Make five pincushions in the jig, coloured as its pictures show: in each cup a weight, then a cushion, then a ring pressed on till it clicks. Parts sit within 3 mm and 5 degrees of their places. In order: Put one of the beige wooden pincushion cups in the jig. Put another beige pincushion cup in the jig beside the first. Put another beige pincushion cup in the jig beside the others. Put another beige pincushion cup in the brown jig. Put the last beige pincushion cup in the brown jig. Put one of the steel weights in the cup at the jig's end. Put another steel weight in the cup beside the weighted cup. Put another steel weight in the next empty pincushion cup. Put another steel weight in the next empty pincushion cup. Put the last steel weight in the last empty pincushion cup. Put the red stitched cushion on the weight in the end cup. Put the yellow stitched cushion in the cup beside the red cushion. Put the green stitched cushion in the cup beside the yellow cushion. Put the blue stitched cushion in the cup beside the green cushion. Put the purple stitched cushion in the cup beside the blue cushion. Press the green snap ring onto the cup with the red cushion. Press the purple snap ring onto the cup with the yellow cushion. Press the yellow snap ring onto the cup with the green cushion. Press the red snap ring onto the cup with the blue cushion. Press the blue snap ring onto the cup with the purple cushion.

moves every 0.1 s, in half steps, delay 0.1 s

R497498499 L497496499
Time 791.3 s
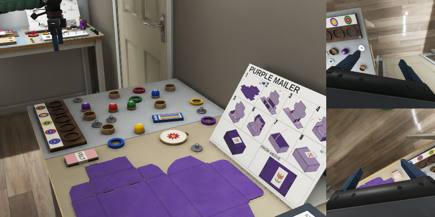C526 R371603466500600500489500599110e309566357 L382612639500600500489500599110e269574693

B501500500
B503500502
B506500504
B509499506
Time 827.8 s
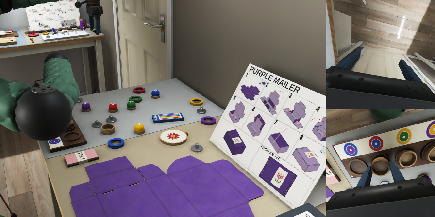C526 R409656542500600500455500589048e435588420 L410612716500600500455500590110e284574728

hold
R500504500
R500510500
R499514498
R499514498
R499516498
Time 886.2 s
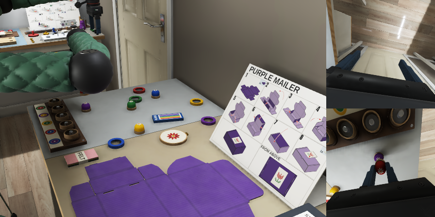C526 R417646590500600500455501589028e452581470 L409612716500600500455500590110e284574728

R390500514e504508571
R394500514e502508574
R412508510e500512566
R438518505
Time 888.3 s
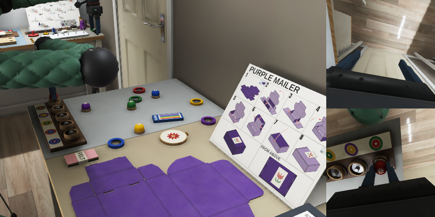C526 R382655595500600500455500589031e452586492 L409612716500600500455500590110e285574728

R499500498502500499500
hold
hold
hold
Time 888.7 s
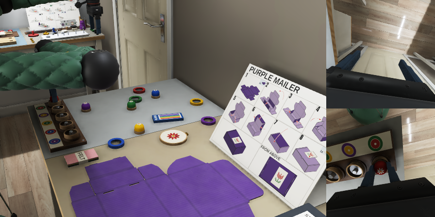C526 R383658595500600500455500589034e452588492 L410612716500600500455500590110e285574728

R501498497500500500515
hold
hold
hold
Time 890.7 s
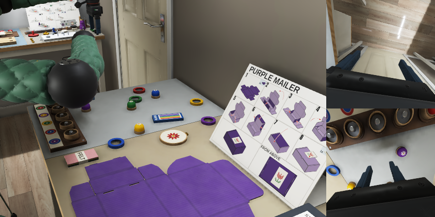C526 R430643567500600500455500589049e445580442 L409612716500600500455500590110e284574728

R594498445
R594498445
R593498444e484502466
R593498444
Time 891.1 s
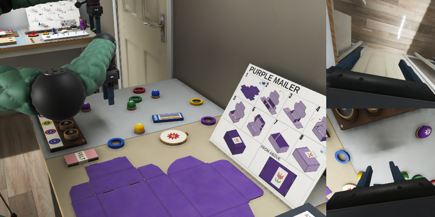C526 R450643556500600500455500589049e440582430 L410612716500600500455500590110e284574728

R594500445
R594512445
R577528453
R549542468
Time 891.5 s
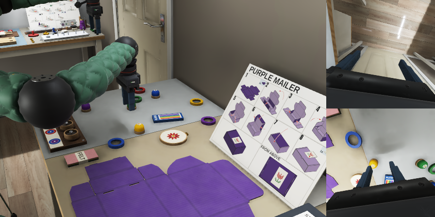C526 R470644544500600500455500589049e437582422 L409612716500600500455500590110e284575728

R524544485e505518506
R506534495e506512513
R500518500e508502516
R497510499e507508515 Le514516498
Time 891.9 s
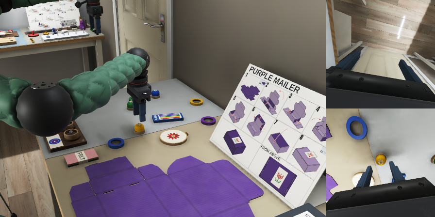C526 R478653540500600500455500589049e436585421 L410611715500600500455500590110e284573728

hold
R497496499
hold
hold
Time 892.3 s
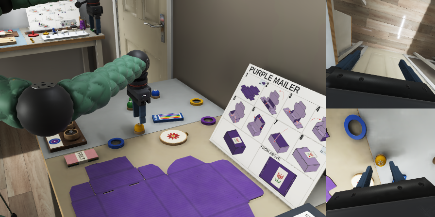C526 R478654540500600500455500589049e436585421 L410612716500600500455500590110e284575728

hold
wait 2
R498498501
hold
hold
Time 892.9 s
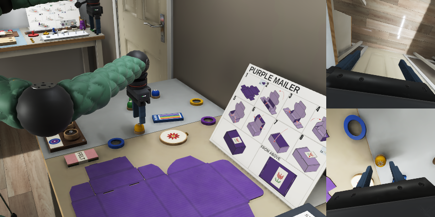C526 R477655540500600500455500589049e436586421 L410612716500600500455500590110e284575728

hold
R497508499
R496520500
R497530499
R497530499
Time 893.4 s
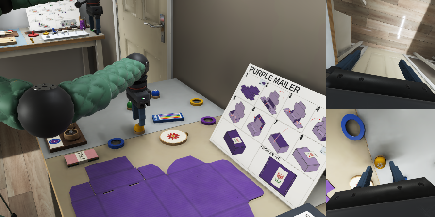C526 R477657540500600500455500589049e436587421 L410612716500600500455500590110e284575728

R499526498
R499520498
R499510498
R497504499
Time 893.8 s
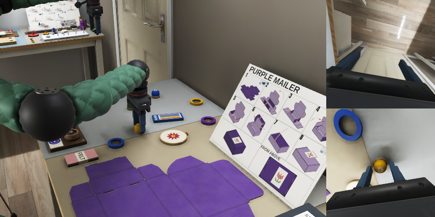C526 R477663540500600500455500589049e436589421 L410612716500600500455500590110e284575728

hold
R497498499500500500476
hold
hold
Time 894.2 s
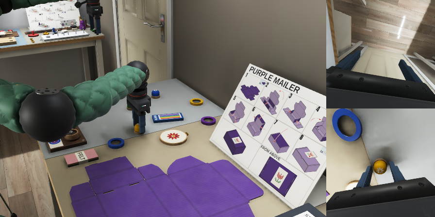C526 R477664540500600500455500589048e436589421 L410612716500600500455500590110e284575728

hold
hold
hold
R499488498
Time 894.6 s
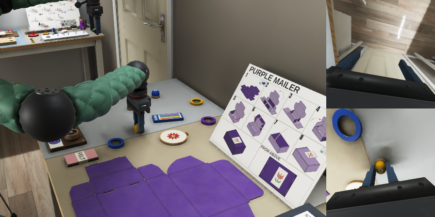C526 R477664540500600500455500589028e436589422 L410612716500600500455500590110e284575728

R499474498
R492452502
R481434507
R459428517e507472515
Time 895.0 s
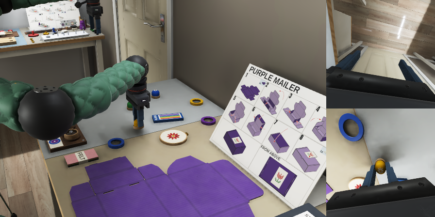C526 R476657541500600500455500589028e436588421 L410612715500600500455500590110e284575728

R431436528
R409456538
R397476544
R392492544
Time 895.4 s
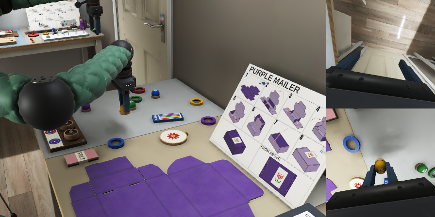C526 R461646547501600500455500589029e437583422 L409612716500600500455500589110e284575728

R392498544
R394498543e523498549
R392498544e524494557
R390498544
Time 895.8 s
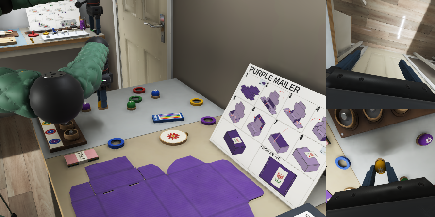C526 R439646557501600500455500589029e440582429 L410612716500600500455500590110e284575728

R392500544
R395496544
R394498543
R392498544e526502585
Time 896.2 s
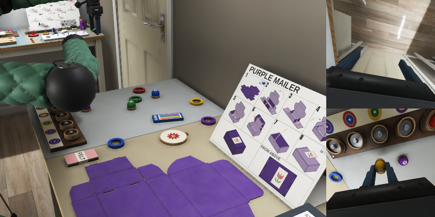C526 R417646567501600500455500589028e445582442 L410612716500600500455500590110e284575728

R392500544e525500592
R403504538e521504587
R425514528
R452520516
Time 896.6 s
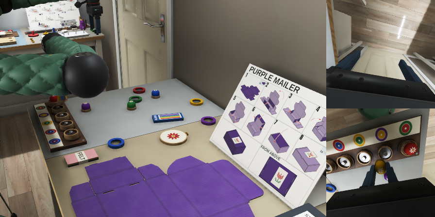C526 R396647576501600500455500589028e450581461 L409612716500600500455500590110e284574728

R477516507
R491514500
hold
R497500499
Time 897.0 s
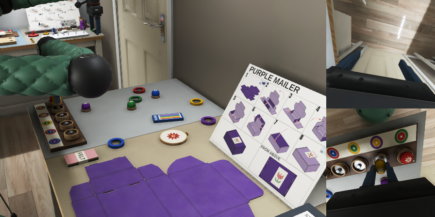C526 R392651577500600500455500589028e451584467 L410612716500600500455500590110e285575728

hold
hold
hold
hold
R499498498
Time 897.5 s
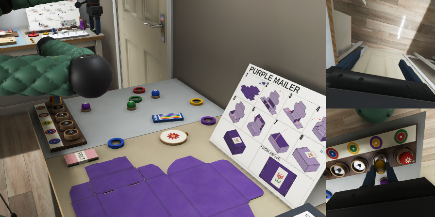C526 R391651577500600500455500589028e451584468 L409612716500600500455500589110e285575728

hold
R501498497
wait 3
R498506496
R498512496
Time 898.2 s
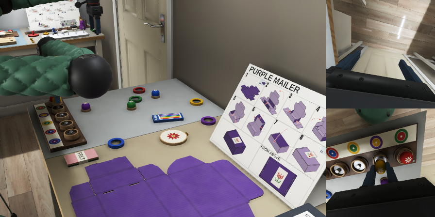C526 R392651577500600500455500589028e451584467 L409612716500600500455500590110e285575728

R499516498
R499518498
R499518498
R498518496
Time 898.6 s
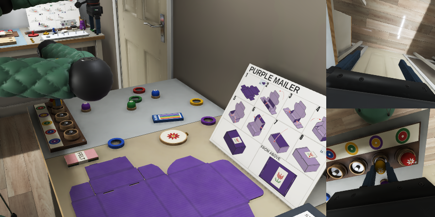C526 R392654577500600500455500589028e451586468 L409612716500600500455500590110e285575728

R499520498
R499522498
R499510498
hold
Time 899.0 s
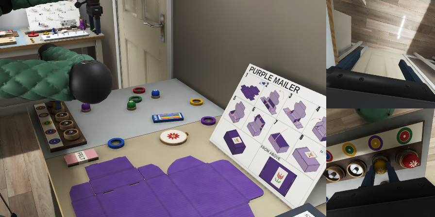C526 R392658577500600500455500589032e451589468 L409612716500600500455500589110e285575728

hold
hold
R498498496500500500515
hold
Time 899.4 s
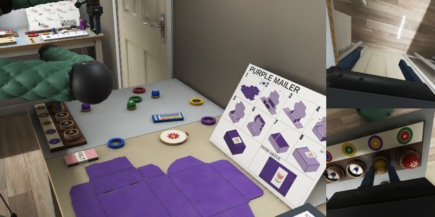C526 R392658577500600500455500589034e451588468 L409612716500600500455500590110e285575728

hold
hold
R499494498
R499484498
